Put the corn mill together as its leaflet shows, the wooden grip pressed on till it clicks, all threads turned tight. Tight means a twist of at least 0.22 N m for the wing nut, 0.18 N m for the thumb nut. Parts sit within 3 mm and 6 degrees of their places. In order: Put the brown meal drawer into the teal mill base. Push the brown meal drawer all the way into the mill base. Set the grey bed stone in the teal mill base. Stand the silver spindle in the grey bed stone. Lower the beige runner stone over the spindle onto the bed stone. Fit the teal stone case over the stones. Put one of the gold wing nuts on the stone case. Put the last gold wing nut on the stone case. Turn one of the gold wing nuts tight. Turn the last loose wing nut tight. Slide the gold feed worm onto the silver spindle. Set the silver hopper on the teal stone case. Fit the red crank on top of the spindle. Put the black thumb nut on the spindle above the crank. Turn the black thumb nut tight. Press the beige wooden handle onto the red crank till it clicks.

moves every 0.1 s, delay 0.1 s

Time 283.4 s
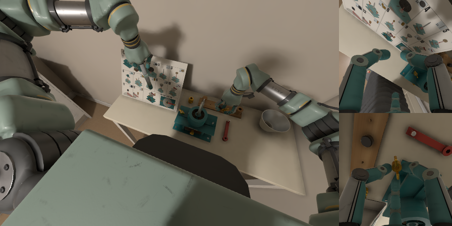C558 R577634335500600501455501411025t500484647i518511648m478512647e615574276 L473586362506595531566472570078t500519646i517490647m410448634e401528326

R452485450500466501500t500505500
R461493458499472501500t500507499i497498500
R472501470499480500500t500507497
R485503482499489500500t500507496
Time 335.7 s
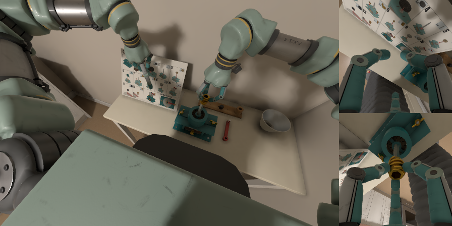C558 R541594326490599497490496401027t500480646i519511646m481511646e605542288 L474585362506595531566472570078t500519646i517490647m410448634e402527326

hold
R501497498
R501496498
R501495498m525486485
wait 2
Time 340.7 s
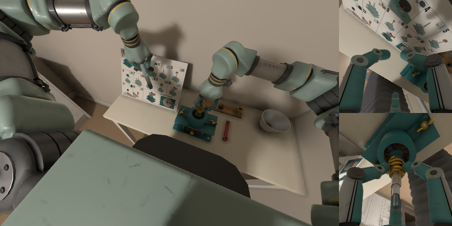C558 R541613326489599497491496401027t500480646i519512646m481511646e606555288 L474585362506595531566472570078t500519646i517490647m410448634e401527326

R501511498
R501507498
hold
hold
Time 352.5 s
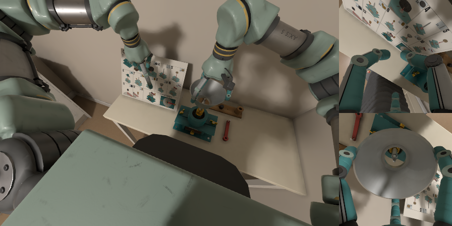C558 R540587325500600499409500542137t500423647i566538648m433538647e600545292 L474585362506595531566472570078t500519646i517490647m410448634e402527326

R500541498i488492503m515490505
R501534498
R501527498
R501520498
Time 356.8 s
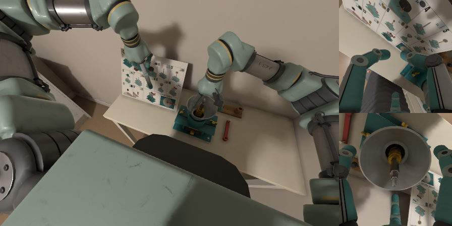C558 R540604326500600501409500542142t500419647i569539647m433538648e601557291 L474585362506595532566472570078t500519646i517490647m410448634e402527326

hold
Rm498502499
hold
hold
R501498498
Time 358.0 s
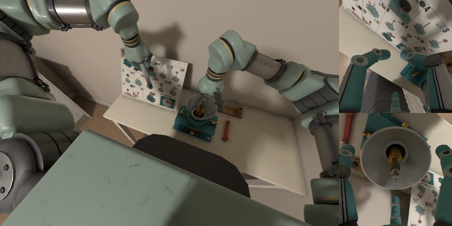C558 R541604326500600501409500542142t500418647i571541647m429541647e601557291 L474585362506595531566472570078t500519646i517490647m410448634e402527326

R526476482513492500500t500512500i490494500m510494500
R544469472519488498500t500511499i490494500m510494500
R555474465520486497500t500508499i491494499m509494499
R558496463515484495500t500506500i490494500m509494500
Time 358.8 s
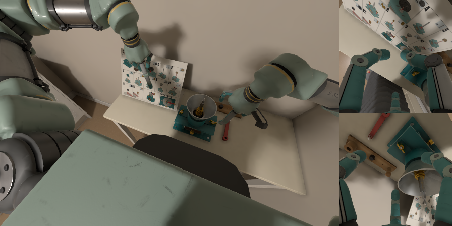C558 R568606310502598521401499513098t500438647i547527647m452527647e628558266 L473585362506595532566472570078t500519646i517490647m410448634e401527326

R533568481487484498500t500508500i489494500m510494500
R532570481486484499500t500509500i490494500m510494500
R530568482486485500500t500509500i489494500m510494500
R523560486489489500500t500509500i489494500m511494500
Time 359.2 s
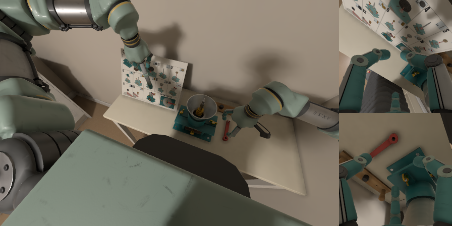C558 R577626305501600508400501497077t500447647i537521647m462522647e632566258 L474585362506595531566472570078t500519646i517490647m410448634e401527326

R514549491494493500500t500510500i489494500m511494500
R507531495t500512500i494497500m510494500
Rt500512500i495497500m505497500
R501504499500500500500t500513500i497498500m504498500
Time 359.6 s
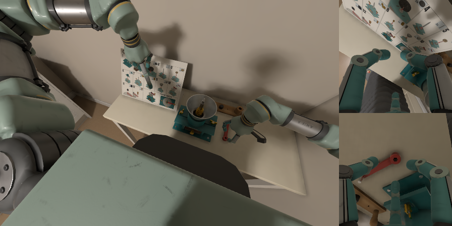C558 R582642302500600500401500488051t500460647i526515647m474515647e632574253 L473585362506595532566472570078t500519646i517490647m410448634e401527326

R500500499500500500500t500504499m502499499
Rt500504499i493496498m507496498
Rt500504500i499500500m501500500
Rt500504499i497498499m503498499
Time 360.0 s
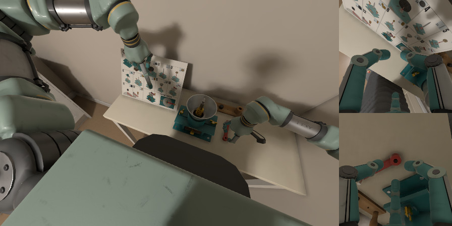C558 R582642302500600500401500488039t500468646i522512646m478512646e632575253 L473585362506595532566472570078t500519646i517490647m410448634e401527326

Rt500508498i493496497m507496497
R499498500t500501500i501500500m499500500
Rt500501501i504502501m496502501
hold
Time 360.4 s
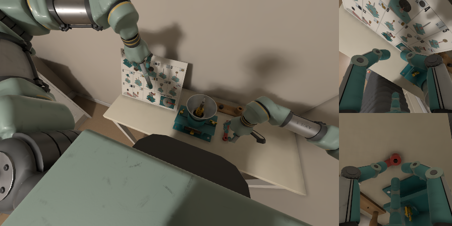C558 R582642302500600500401500488030t500474646i519511645m481511645e632575253 L473585362506595532566472570078t500519646i517490647m410448634e401527326

Ri503502501
hold
hold
R500509498500501500500
R500519498
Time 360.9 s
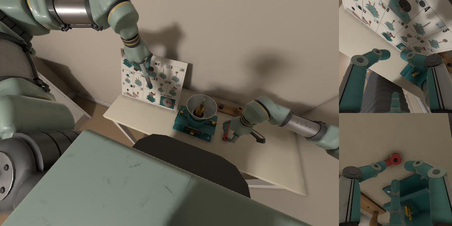C558 R582642302500600500401500488038t500473647i523513646m477513646e632574253 L473585362506595531566472570078t500519646i517490647m410448634e401527326

R500528498500502500500
R500531499
R500528499
R500523499
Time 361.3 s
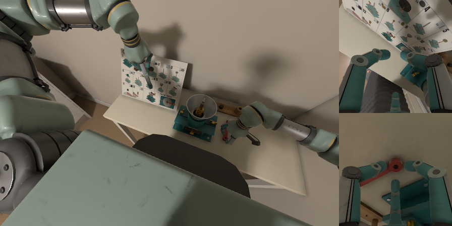C558 R582651302500600500400500490038t500473647i523513646m477513646e631579253 L473585362506595532566472570078t500519646i517490647m410448634e401527326

R500514499
hold
hold
hold
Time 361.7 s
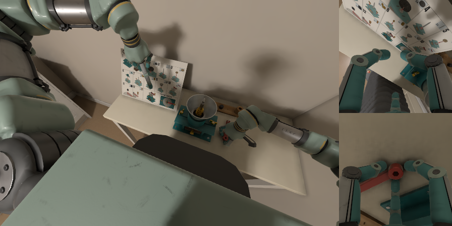C558 R582656302500600500400500490038t500473647i523513646m477513646e630583252 L473585362506595531566472570078t500519646i517490647m410448634e401527326

hold
Rt500505500i496498500m503498500
hold
Rt500505500i496498500m504498500
Rt500505500i496498500m504498500
Rt500505500i496498500
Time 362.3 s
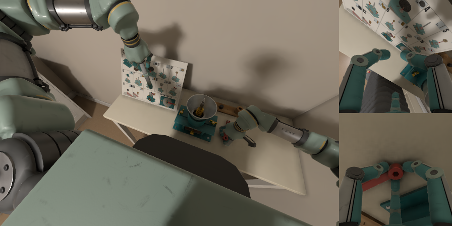C558 R582656302500600500400500490030t500478647i520511646m479512646e630583252 L473585362506595531566472570078t500519646i517490647m410448634e401527326

Rt500503500i496498500m504498500
Rt500501500i500499500m500501500
Rt500512494i486491492m514492493
Rt500523487i472483481m527484482
Rt500531480i464479470m536479471
R500494499t500527483i467481474m533481475
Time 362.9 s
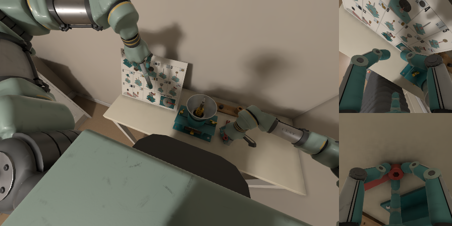C558 R582656302500600500400500490022t500483646i516510646m483510646e630583252 L473585362506595531566472570078t500519646i517490647m410448634e401527326

R500486499t500521489i474485482m526485483
R500471500500492500500t500520489i475485483
R501456502500480500500
R502443504500467500500m526486483
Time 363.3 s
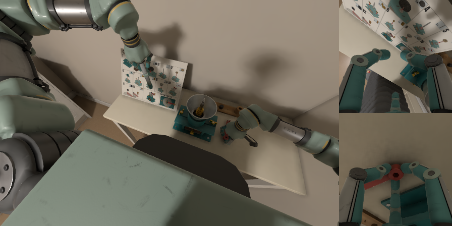C558 R582653302500600500401500489021t500483646i516510645m482510646e630581252 L473585362506595531566472570078t500519646i517490647m410448634e401527326

R503437505500459500500t500522488i473484482m528485481
R503435504500455500500t500525485i470483478m531483477
R503434505500454500500t500527483i467481474m534481474
R503434504500454500500t500528482i466480473m535480472
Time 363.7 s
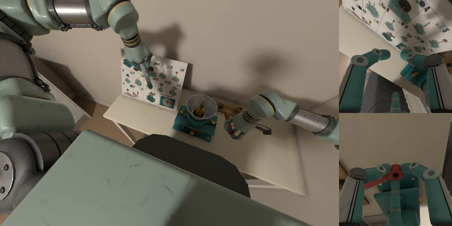C558 R583632304500600500416500445021t500483646i516510645m483510646e634562256 L473585362506595531566472570078t500519646i517490647m410448634e401527326

R503435505501454500500
R503435505500454500500
R503435505500454500500
R503435505500454500500
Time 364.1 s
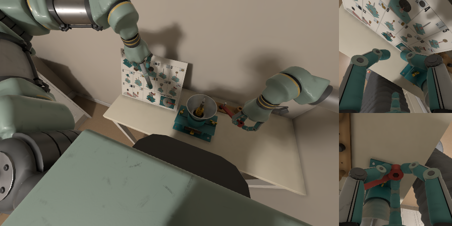C558 R584611306500600500454500411021t500483645i516510645m483509646e634546257 L473585362506595532566472570078t500519646i517490647m410448634e401527326

R503435505500454501500
R504435505500453501500
R503435505500453501500
R503435505501453500500
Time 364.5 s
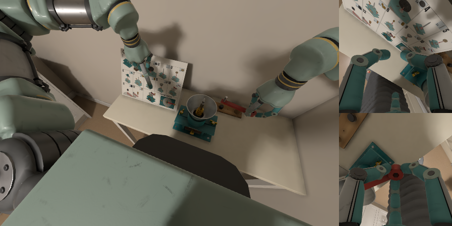C558 R585590308500600500504500400021t500483645i516510645m483509646e632531256 L473585362506595531566472570078t500519646i517490647m410448634e401527326

R503435505501454500500
R503436505501454500500
R502437505500454500500
R500439506500453500500
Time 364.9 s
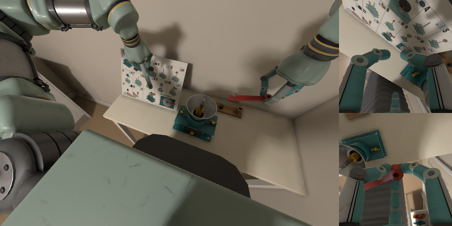C558 R586572310500600500547500412021t500483645i516510645m483509646e630520254 L473585362506595532566472570078t500519646i517490647m410448634e401527326

R497441507500453500500
R493446508500453500500
R489450510500453500500
R482457513500453500500m536481471
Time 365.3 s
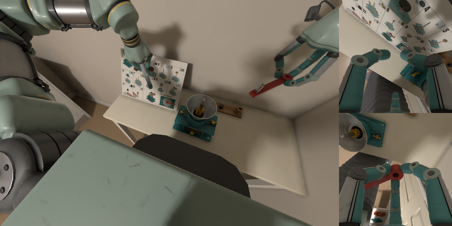C558 R585552313500600500588500453021t500483645i516510645m483509646e622504254 L473585362506595532566472570078t500519646i517490647m410448634e401527326

R475466517500453500500
R466480519500454500500
R460496521500454500500
R457511519500454500500
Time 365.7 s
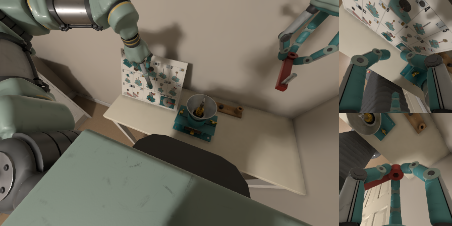C558 R579542318500600500600500497021t500483645i516510645m483510646e614498259 L473585362506595532566472570078t500519646i517490647m410448634e401527326

R458524515500453500500
R461533510500454501500
R463540506500454501500
R466545503500454501500
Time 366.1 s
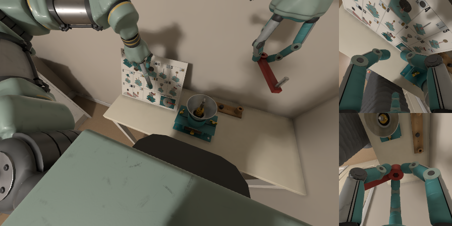C558 R564550324501600500585500552021t500483645i516510645m483510646e607501270 L474585362506595531566472570078t500519646i517490647m410448634e402527326

R468548501500454500500
R469551500500454500500
R469553499500454500500
R469554498500454500500
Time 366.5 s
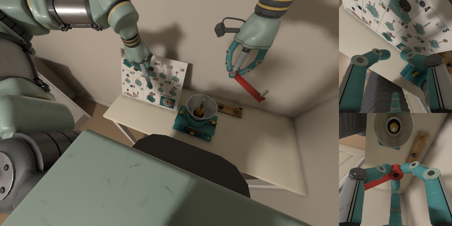C558 R554564326500600500553500585021t500483645i516510645m483510646e605507276 L474585362506595531566472570078t500519646i517490647m410448634e401527326

R470554498500454500500
R473551498500459501500i466481473
R479547498500467501500
R486536498500478500500
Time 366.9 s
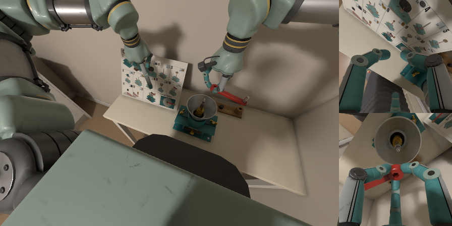C558 R544582326500600500505500600021t500483645i516510645m483510646e601516284 L474585362506595531566472570078t500519646i517490647m410448634e402527326

R494521498
hold
R500501498500499500500
hold
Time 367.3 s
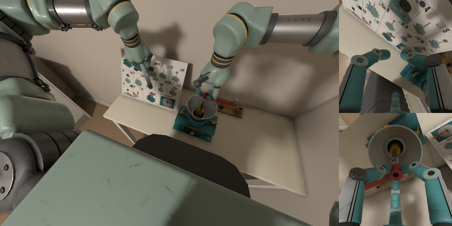C558 R541591326500600500486500599021t500483645i516510645m483510646e600522287 L474585361506595531566472570078t500519646i517490647m410448634e402527325

R500498498
hold
hold
R501498498
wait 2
R501499497501500499500
R500500496503500497500
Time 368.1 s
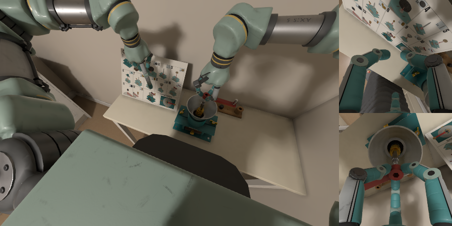C558 R541591326500600500486500599021t500483645i516510645m483510646e600522287 L474585362506595531566472570078t500519646i517490647m410448634e402527326

R499502496503500496500
R499503496503500496500
R500504497502500497500
R500504498
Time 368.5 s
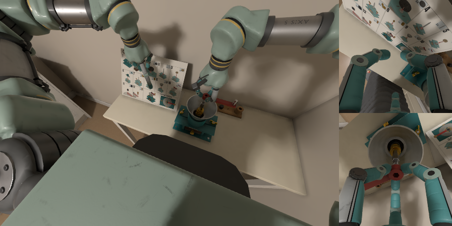C558 R541592325503600503486498599021t500483645i516510645m483510646e599521288 L474585362506595531566472570078t500519646i517490647m410448634e402527326

R501505498t500527483i465482473m536480470
R501505498
R501505498
R500505498
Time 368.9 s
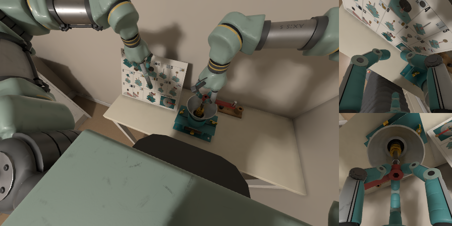C558 R541594325504600504486497599021t500483645i516510645m483510646e598522288 L474585362506595531566472570078t500519646i517490647m410448634e402527326

hold
R500502498
hold
hold
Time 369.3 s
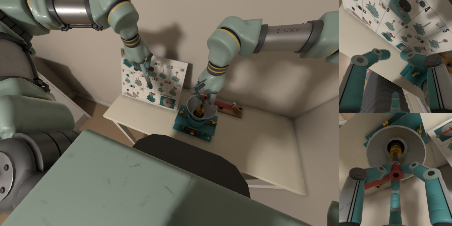C558 R541596325504600504486497599021t500483645i516510645m483510646e598523289 L474585362506595531566472570078t500519646i517490647m410448634e402527326

hold
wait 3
R500501498500498499500
R500503498500497499500
R500504498
